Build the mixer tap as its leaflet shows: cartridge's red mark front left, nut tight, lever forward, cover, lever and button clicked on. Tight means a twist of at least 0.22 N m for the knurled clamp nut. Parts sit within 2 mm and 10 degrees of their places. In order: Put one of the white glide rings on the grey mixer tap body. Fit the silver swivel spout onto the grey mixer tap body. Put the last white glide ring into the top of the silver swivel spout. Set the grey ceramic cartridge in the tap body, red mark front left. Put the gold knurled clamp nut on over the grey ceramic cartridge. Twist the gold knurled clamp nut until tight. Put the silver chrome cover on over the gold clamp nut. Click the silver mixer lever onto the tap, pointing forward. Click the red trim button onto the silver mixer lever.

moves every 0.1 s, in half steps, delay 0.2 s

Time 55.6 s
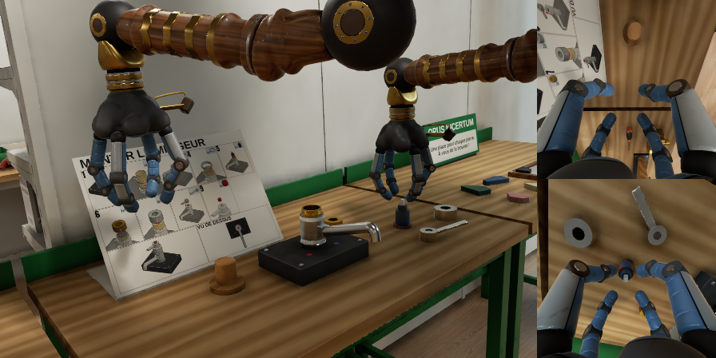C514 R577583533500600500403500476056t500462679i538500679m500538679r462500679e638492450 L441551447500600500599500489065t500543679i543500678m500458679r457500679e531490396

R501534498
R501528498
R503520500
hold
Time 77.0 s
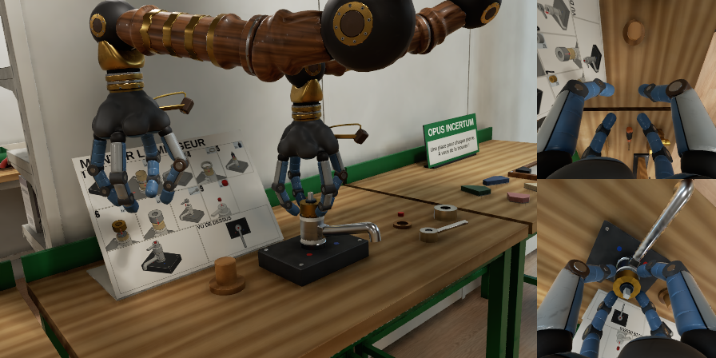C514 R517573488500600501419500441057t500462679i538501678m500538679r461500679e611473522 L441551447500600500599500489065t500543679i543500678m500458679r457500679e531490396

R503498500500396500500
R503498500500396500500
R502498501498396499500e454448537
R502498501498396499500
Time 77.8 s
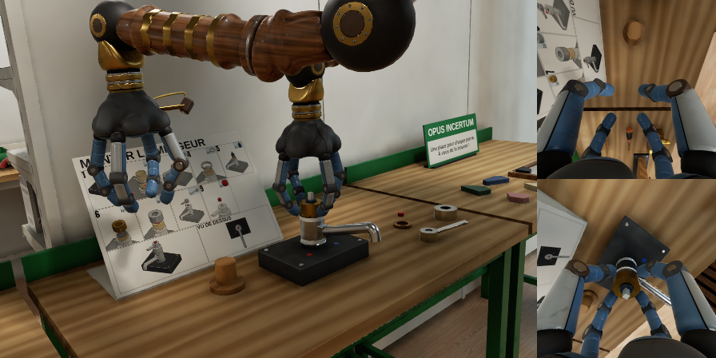C514 R517573488500600500554500416057t500462679i538501678m500538679r461500679e595453537 L440551447500600500599500489065t500543679i543500678m500458679r457500679e531490396

R502498501498432499500
R503498500500476500500
hold
hold
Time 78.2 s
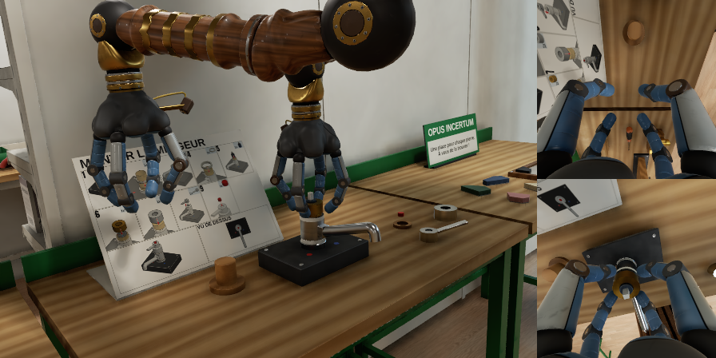C514 R517573488500600500592500462057t500462679i538501678m500538679r461500679e587444540 L440551447500600500599500489065t500543679i543500678m500458679r457500679e531490396

hold
hold
Rt500505500i497499501m500495500r506500500
Ri496499501m500494500
Rt500505500r506500500
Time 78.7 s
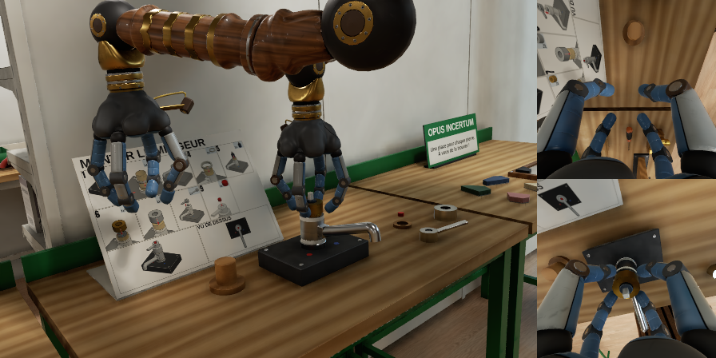C514 R517572488500600500592500462057t500462679i538501678m500538679r461500679e587444540 L441551447500600500599500489065t500543679i543500678m500458679r457500679e531490396

R503498500500502500500t500505500i494500500m500494500r506500500
Rt500505500i494500500m500494500r506500500
R503498500500506500500t500501500i494500499m500499499r501500499
R503500500500524500500t500503498i496500498m500495497r506500497
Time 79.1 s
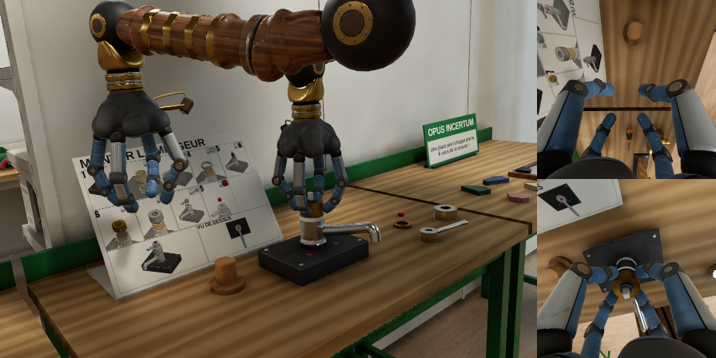C514 R517572488500600500592500461046t500467679i534500679m500533679r467500680e587444540 L440551447500600500599500489065t500543679i543500678m500458679r457500679e531490396

R503500500500544500500t500509496i488501495m499487494r514499494
R503498500499568502500t500514494i482501491m499479491r522499490
R503498500499588502500t500515493i479501489m499477489r524499489e535538490
R503498500500596500500r523499489
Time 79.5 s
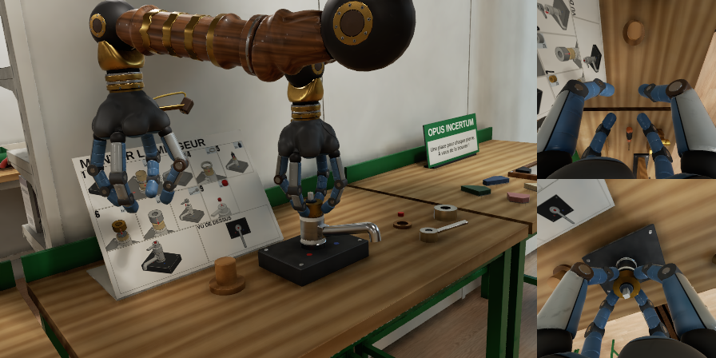C514 R517573488500600500579500439043t500469679i531500679m501532679r469501679e591449539 L440551447500600500599500489065t500543679i543500678m500458679r457500679e531490396

R503498500500598500500
R503498500502600501500i480501490
R503498500503598500500
R503498500500598500500e531542469
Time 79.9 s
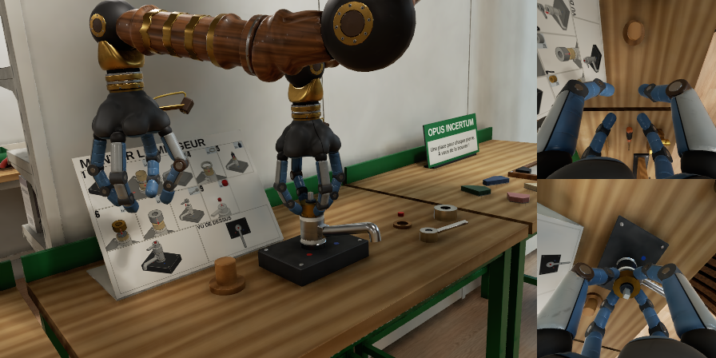C514 R517573488500600499527499404042t500470678i531500679m501531679r469501679e598456536 L441551447500600500599500489065t500543679i543500678m500458679r457500679e531490396

R503498500500598500500
R503498500500598500500
R503498500502598501500
R501498498503598500500
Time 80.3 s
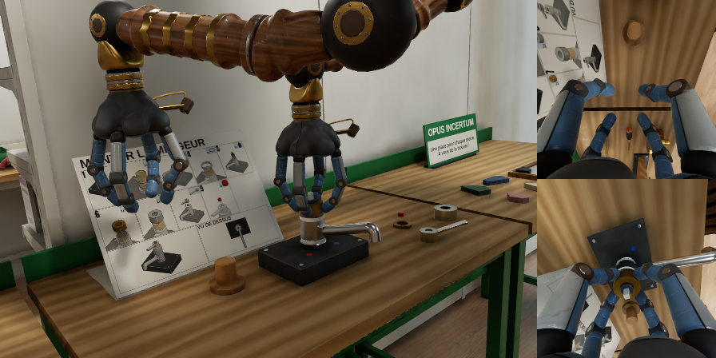C514 R517573488500600499444500417042t500470678i531500679m501531679r469501679e609469526 L441551447500600500599500489065t500543679i543500678m500458679r457500679e531490396

R501498498500598500500e521536450
R503498500500598500500
R503498500502598501500m497478489r522498489
R501498498502598501500e516532443
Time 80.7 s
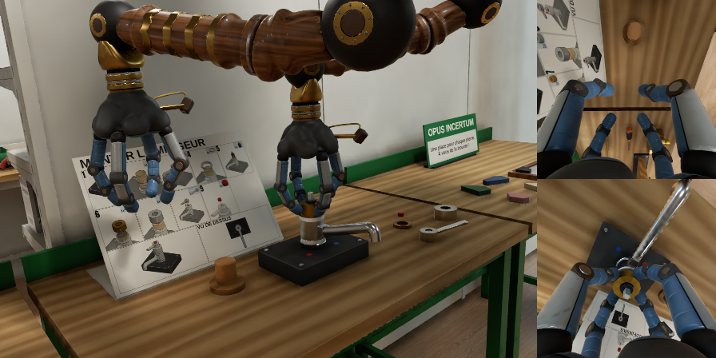C514 R517573488500600499402500479042t500469679i531499679m501531679r470501679e615478515 L441551447500600500599500489065t500543679i543500678m500458679r457500679e531490396

R501498498500598500500
R503498500500598500500
R503498500502598501500e506520450
R501498498503598500500
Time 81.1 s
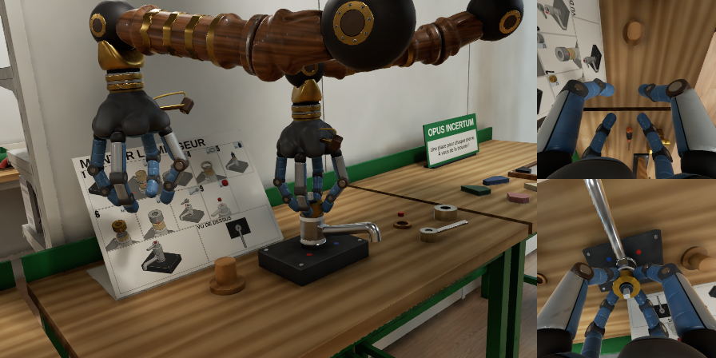C514 R517573488500600499410501544042t500469679i531499679m500531679r469500679e619484504 L441551447500600500599500489065t500543679i543500678m500458679r457500679e531490396

R501498498502598501500
R503498500502598501500e501510464
R503498500500598500500
R503498500500598500500
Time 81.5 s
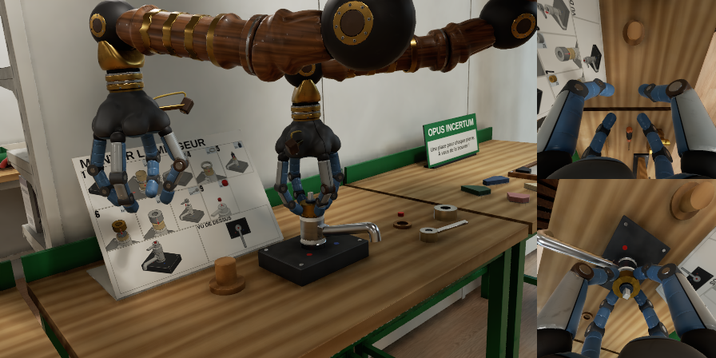C514 R517573488500600500465500594042t500469679i531500678m500531679r469500679e620488493 L441551447500600500599500489065t500543679i543500678m500458679r457500679e531490396

R503498500502598501500
R503498500502598501500e499502486
R503498500502598501500
R503498500500598500500
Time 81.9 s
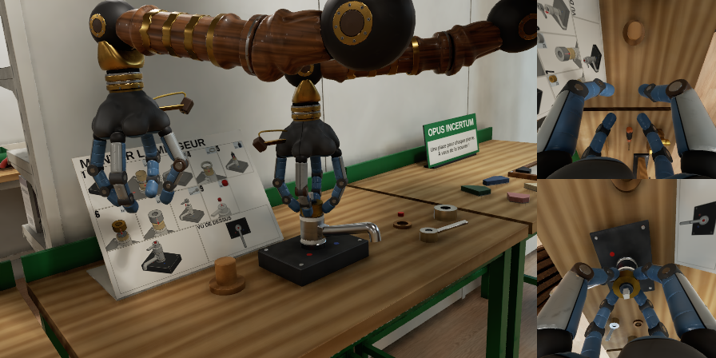C514 R517573488500600500540500592042t500469679i531500678m500531679r469500679e621489486 L440551447500600500599500489065t500543679i543500678m500458679r457500679e531490396

R503498500500590500500
R503498500502556501500
hold
R503496500500502500500
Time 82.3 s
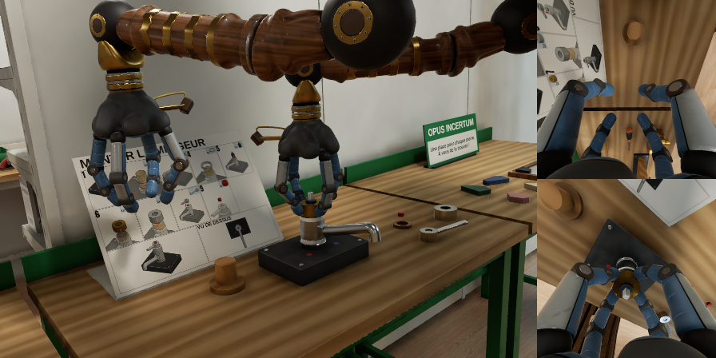C514 R517573488500600500591500541042t500469679i531500678m500531679r469500679e621490482 L441551447500600500599500489065t500543679i543500678m500458679r457500679e531490396

Rm499479490r522500489
Rt500511495i485501493m499484493r517500492
Rt500504499i495500498m500494498r506500498
Rt500499500i501500500m500501500r499500500
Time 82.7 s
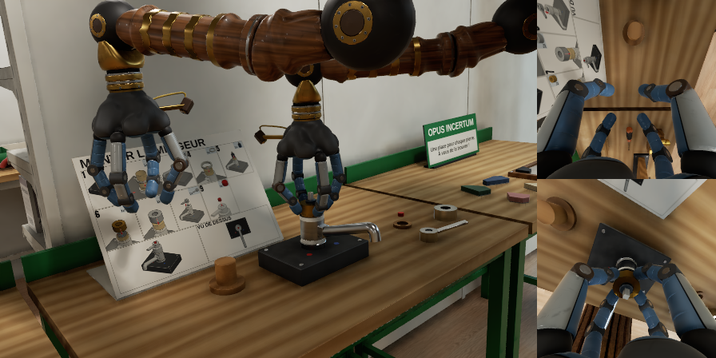C514 R517573488500600500594500533042t500469679i531500678m500531679r469500679e621490482 L440551447500600500599500489065t500543679i543500678m500458679r457500679e531490396

R503498500500498500500t500499500i501500500r499500500
R503498500500496500500t500498500i502500500m500501500r499500500
R503498500500494500500t500498499m500502499r498500499
R503498500500484500500t500494499i505500499m500506499r493500499
R503500500500452500500t500495500i505500500m500506499
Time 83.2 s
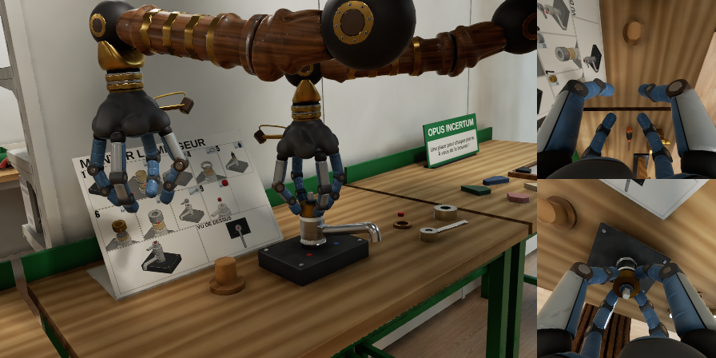C514 R517573488500600500594500535047t500467679i533500679m500533679r467500680e621490482 L441551447500600500599500489065t500543679i543500678m500458679r457500679e531490396

R503500500500420500500r496500500e499498520
R504498498500404500500m500502500
R504498501499402502500
R503498500499402502500e498492527
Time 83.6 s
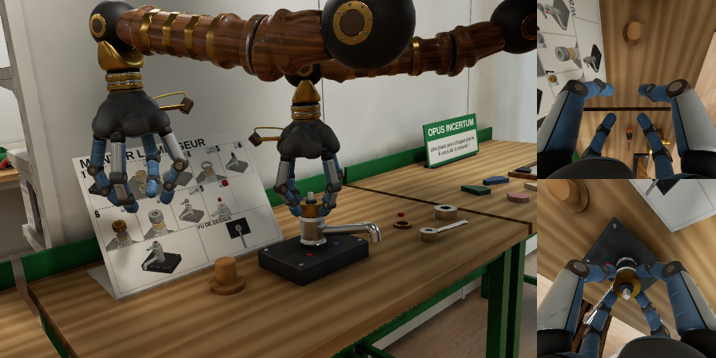C514 R517573488500600500576500565057t500462679i538500679m500539678r461500679e621490484 L440551447500600500599500489065t500543679i543500678m500458679r457500679e531490396

R503498500500402500500
R503498503500400500500
R502500501500400500500e494490542
R503498500500398500500
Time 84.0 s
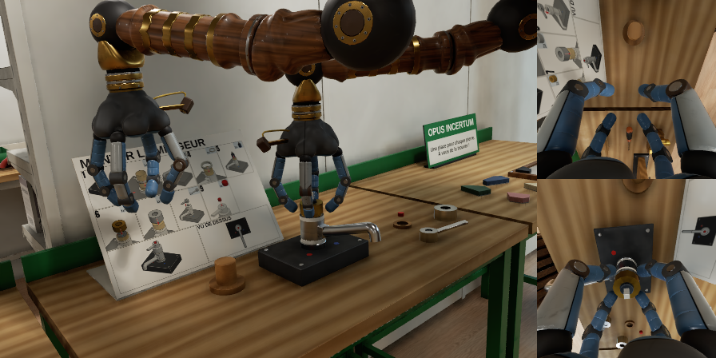C514 R517573488500600500500500600058t500461679i538500679m500539678r461500679e621489489 L441551447500600500599500489065t500543679i543500678m500458679r457500679e531490396

R504498501498398499500e490482552
R503498500498398499500
R503498500500398500500e484474562
R503498500498398499500
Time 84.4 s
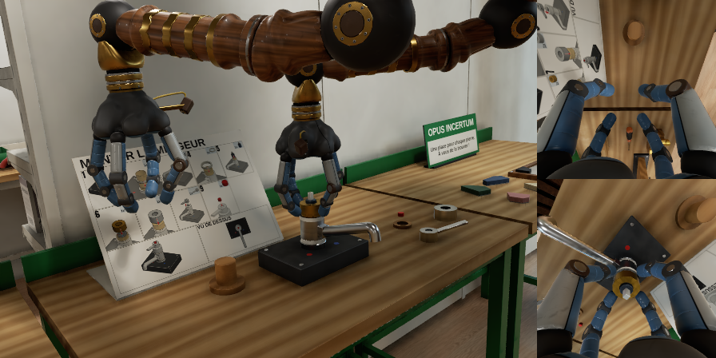C514 R517573488500600500429500570058t500461679i538500679m500539678r461500679e619485500 L440551447500600500599500489065t500543679i543500678m500458679r457500679e531490396

R504498501498398499500
R503498500497398500500e476464563
R503498500497398500500
R502498501498398499500
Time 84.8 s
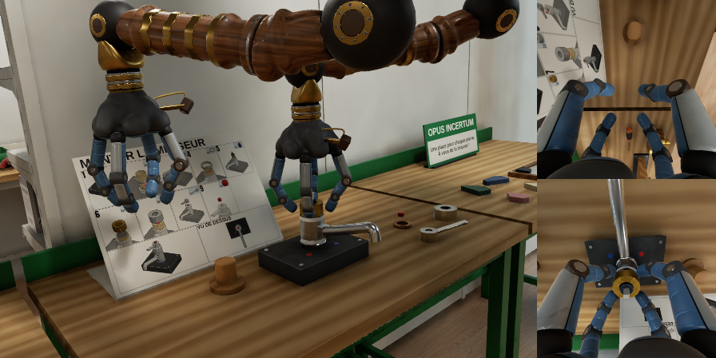C514 R517573488500600501400500508058t500461679i538500679m500539678r461500679e617481510 L441551447500600500599500489065t500543679i543500678m500458679r457500679e531490396

R502498501500398500500e462454557
R502496501500398500500
R503496500498398499500
R501498498498396499500
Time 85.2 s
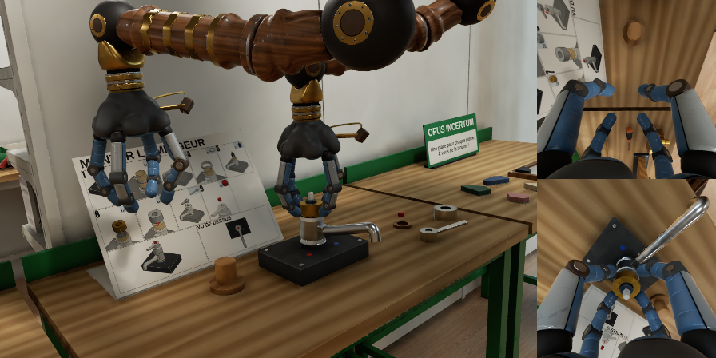C514 R517573488500600501432501427058t500461679i538500679m500539678r461500679e608469526 L441551447500600500599500489065t500543679i543500678m500458679r457500679e531490396

R502498501498396499500e457448539
R503496500498398499500
R503496500497398500500
R503498500497398500500
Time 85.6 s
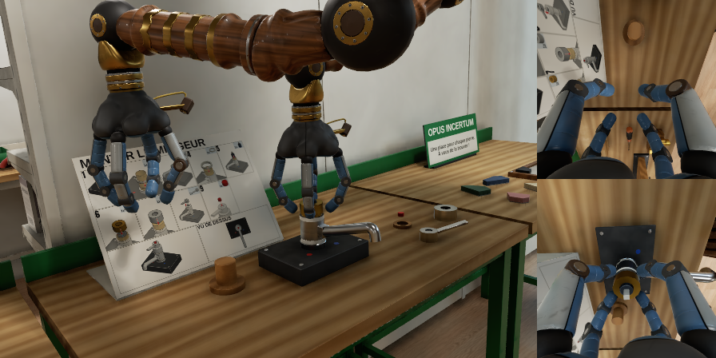C514 R517573489500600501505501400058t500461679i538500679m500539678r461500679e599458534 L441551447500600500599500489065t500543679i543500678m500458679r457500679e531490396

R503498500500398500500e451448519
R503498500500398500500
R501498498500400500500
R503498500498430499500
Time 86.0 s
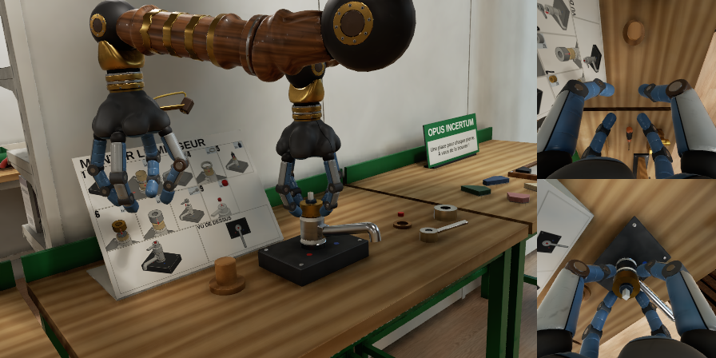C514 R517573488500600501575501434058t500461679i538500679m500539678r461500679e589447539 L441551447500600500599500489065t500543679i543500678m500458679r457500679e531490396

R503498500498472499500
hold
hold
hold
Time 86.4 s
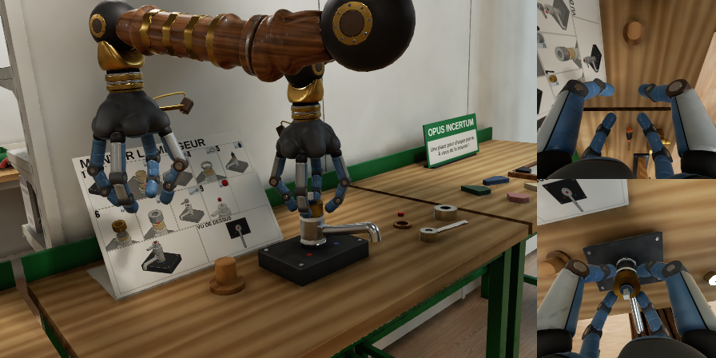C514 R517573488500600500595500470058t500461679i538500679m500539678r461500679e586443540 L440551447500600500599500489065t500543679i543500678m500458679r457500679e531490396

R503498500
Rt500504500i496500500m500497501r504500500
Rt500505500i495500500m500496501r505500500
Rt500505500i495500500m500496500r506500500
Rt500505500i495500500m500494500r506500500
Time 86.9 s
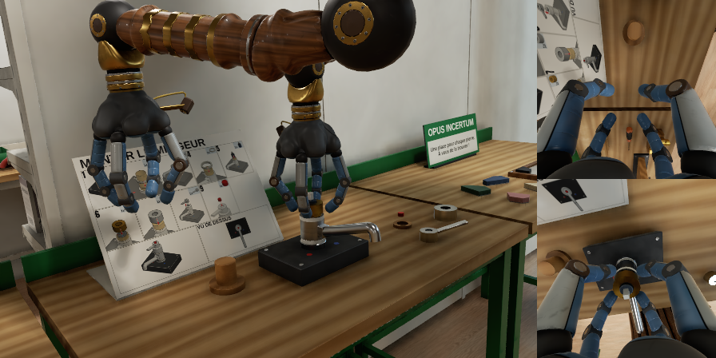C514 R517573488500600500595500470055t500463679i537500679m500538679r463500679e586443539 L441551447500600500599500489065t500543679i543500678m500458679r457500679e531490396

R503498500500502500500t500505500i495500500m500494500r506500500
R503498500500504500500t500505500i495500500r501500500
R503498500500510500500t500502499i497500499m500497499r504500498
R503500500500526500500t500507496i489500495m500489495r512500494
